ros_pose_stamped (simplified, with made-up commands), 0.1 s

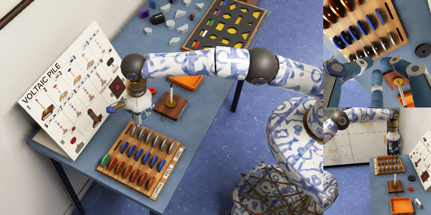R 496 445 173, 0 0 -100, 74 -67 0, 13, tips 0 -16 147, 12 7 146, -12 7 146. Base. Camera -32 848 1171, 42 -40 -82, -69 -72 0
pose: {position: {x: 0.4960, y: 0.4453, z: 0.1726}, orientation: {x: 0.915, y: 0.404, z: 0.001, w: 0.002}}
gripper: {position: 0.0134}
thumb: {thumb_x: 0.0000, thumb_y: -0.0155, thumb_z: 0.1465}
index: {index_x: 0.0123, index_y: 0.0074, index_z: 0.1460}
middle: {middle_x: -0.0123, middle_y: 0.0071, middle_z: 0.1460}
base: {forward: 0.0000, left: 0.0000, turn_left: 0.000}

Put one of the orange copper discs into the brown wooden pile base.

pose: {position: {x: 0.4961, y: 0.4458, z: 0.1723}, orientation: {x: 0.915, y: 0.404, z: 0.000, w: 0.003}}
gripper: {position: 0.0150}
thumb: {thumb_x: 0.0000, thumb_y: -0.0160, thumb_z: 0.1467}
index: {index_x: 0.0132, index_y: 0.0080, index_z: 0.1464}
middle: {middle_x: -0.0132, middle_y: 0.0077, middle_z: 0.1464}
base: {forward: 0.0000, left: 0.0276, turn_left: 0.000}
